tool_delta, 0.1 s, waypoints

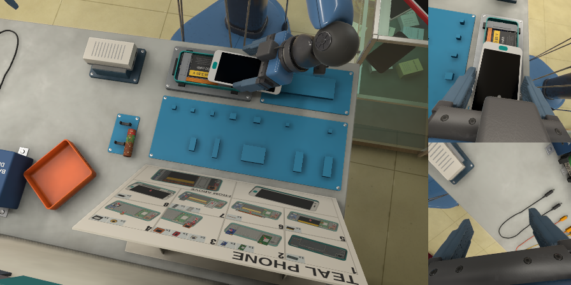R -499 573 421, 1 100 -10, -63 -7 -78, 94. L 3 718 363, -69 70 19, 26 -1 97, 79. Base. Camera 1620, -9 96 26, 100 9 0

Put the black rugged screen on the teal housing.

R500500500 L531498534501501500498 B500500500
